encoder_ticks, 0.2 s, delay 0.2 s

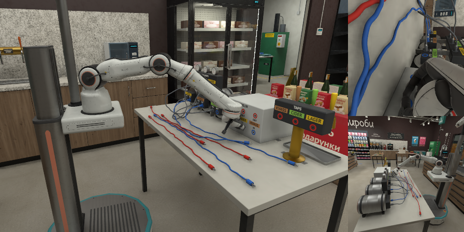R joints 24 73 55 -88 -74 17, 862 -122 845, 77 13 -63, -16 99 0, 0, tips 25 57 154, 27 74 157, 9 62 97, -14 58 87, -31 57 78. Torso joints 591. Base. Camera 108 -1267 1362, 27 91 -32, 96 -29 -1
2320,2877,2671,1050,1206,2237,0,25,57,154,27,74,157,9,62,97,-14,58,87,-31,57,78,591,0,0,2048

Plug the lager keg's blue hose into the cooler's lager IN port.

2328,2854,2720,1058,1209,2207,0,25,58,154,27,72,156,9,62,97,-15,58,86,-29,57,79,591,0,0,2048
